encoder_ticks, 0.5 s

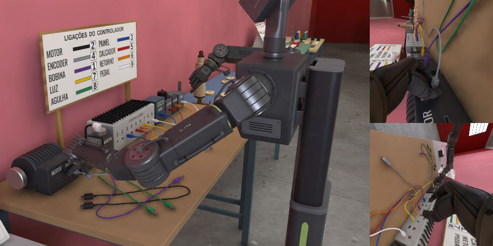R joints 118 95 -117 109 126 -57 -104, 450 -369 223, 58 5 -81, -9 100 0, 14, tips 12 21 104, 13 58 105, 6 36 62, -8 34 55, -18 33 50. L joints 49 42 -55 71 100 -40 -104, 649 212 50, 66 -4 -75, 2 100 -4, 18, tips 13 -18 105, 13 -60 106, 5 -37 61, -8 -35 53, -18 -33 48. Torso joints 760. Base. Camera -160 1190 652, 36 -87 -33, -92 -39 2
3387,3127,721,3289,3480,1394,869,14,12,21,104,13,58,105,6,36,62,-8,34,55,-18,33,50,2601,2527,1419,2858,3185,1594,862,18,13,-18,105,13,-60,106,5,-37,61,-8,-35,53,-18,-33,48,760,0,0,2048

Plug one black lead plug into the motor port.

3386,3128,720,3290,3479,1397,867,14,13,21,104,12,57,105,6,36,62,-8,33,55,-18,33,49,2603,2638,1396,3045,3134,1616,1013,17,13,-18,105,13,-60,106,5,-37,62,-8,-34,55,-18,-34,49,762,0,0,2048
